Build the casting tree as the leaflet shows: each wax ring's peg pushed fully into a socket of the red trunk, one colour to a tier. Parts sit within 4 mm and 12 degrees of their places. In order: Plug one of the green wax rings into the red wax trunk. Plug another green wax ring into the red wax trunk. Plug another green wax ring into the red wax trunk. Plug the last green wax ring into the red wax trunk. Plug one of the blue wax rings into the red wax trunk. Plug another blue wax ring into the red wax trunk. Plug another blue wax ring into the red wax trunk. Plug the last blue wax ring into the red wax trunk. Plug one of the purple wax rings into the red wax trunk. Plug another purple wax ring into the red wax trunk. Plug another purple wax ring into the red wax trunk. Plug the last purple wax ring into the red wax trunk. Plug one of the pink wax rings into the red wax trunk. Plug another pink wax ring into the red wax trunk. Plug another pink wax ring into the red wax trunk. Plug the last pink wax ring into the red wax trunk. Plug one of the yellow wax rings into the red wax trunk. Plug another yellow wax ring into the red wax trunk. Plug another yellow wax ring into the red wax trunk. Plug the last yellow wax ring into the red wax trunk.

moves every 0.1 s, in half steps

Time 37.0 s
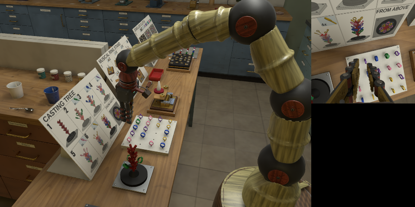C533 R471655462490598516537489592019e559540403

R529546602487476519500
R527552601492482515500
R522550585497488511500
R517544562500494506500
R509528531
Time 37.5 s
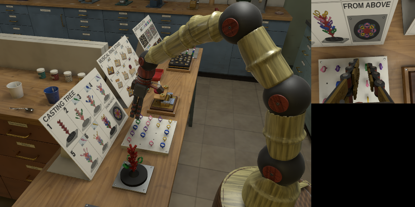C533 R477667485477597506523500597019e557546418

R502516508
R501504497
hold
hold
hold
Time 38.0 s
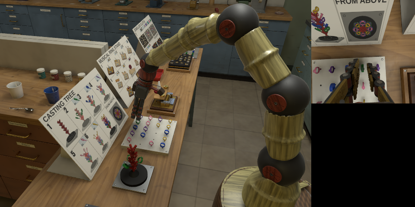C533 R477670487476597507524499597019e557547419

R501498497
hold
R501498496
R500498494
R500496494
hold
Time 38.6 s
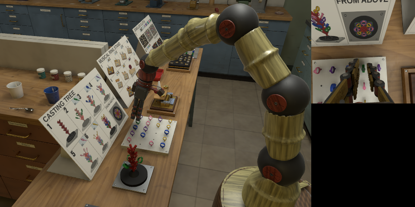C533 R477670486476597507524499597019e557547419

R501496497
hold
R501500497
R502504499498500501500
R502512499
R502516499
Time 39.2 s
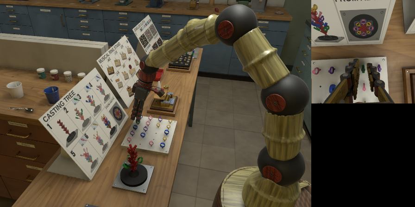C533 R477672486476597506524500597019e556548420

R501516497
R501510497
R503504497
hold
hold
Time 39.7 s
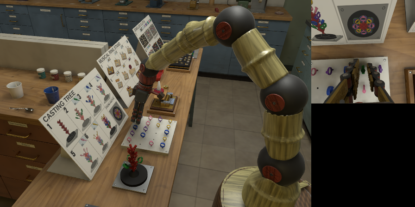C533 R477675486476597506524500597019e555549421

R501496497500500500481
hold
hold
hold
hold
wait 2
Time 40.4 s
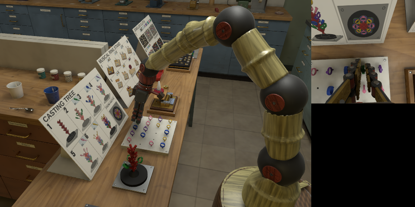C533 R477675486476597506524500597010e555549421

hold
hold
hold
hold
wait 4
R502496499
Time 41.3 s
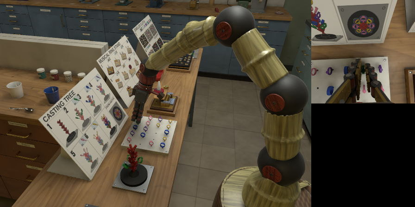C533 R477675486476597506524500597009e555549421

hold
hold
R501490497
R501482497
R501464496
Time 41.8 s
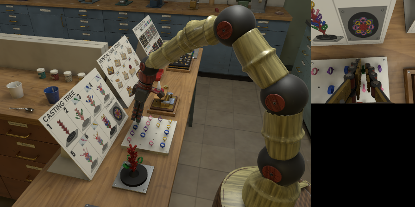C533 R477673487476597506524500597009e556549421

R503450489502498499500
R510436464504496501500
R518432436505492503500
R524434407510486505500
R528444387513480507500
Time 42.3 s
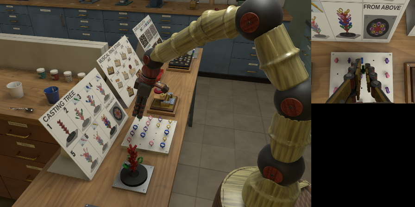C533 R481658472473596510516494598009e565540408

R531458377521472508500
R534466374526466511500
R536472374533460511500
R536476374539456511500
R533480383540458509500
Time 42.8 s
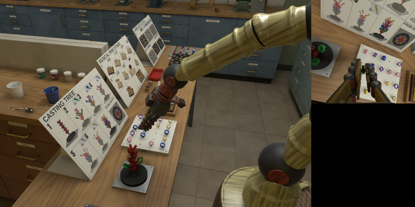C533 R489650440458587526486465593009e592534382

R528484393535462506500
R522490401530468503500
R519498404528472502500
R513504400526478502500
R505510394521480502500
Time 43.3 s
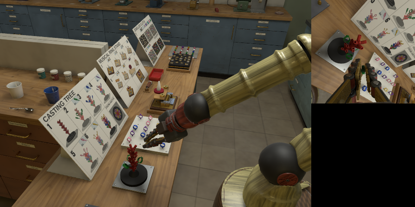C533 R494650413448576538467441573009e617541377

R488526399517484501500
R468542411511488501500e448516529
R460548439506494500500
R462544466502496499500
R476528491
